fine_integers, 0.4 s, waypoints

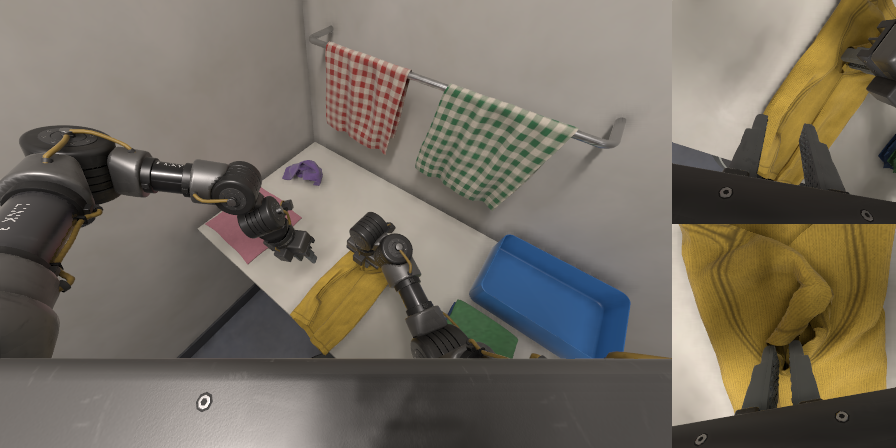R 465 -92 31, 7 -6 -100, -64 -77 0, 12. L 425 81 146, 3 -35 -94, -31 -89 32, 32. Base. Head 0 56. Camera 121 0 758, 56 0 -83, 0 -100 0
46538,-9227,3137,29235,-10585,1281,1194,42466,8108,14634,27583,-4322,1153,3201,0,0,0,7,9767

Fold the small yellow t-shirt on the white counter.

46555,-9219,3117,29244,-10590,1283,1436,42465,8110,14633,27582,-4322,1153,3201,-1,0,3,0,9767
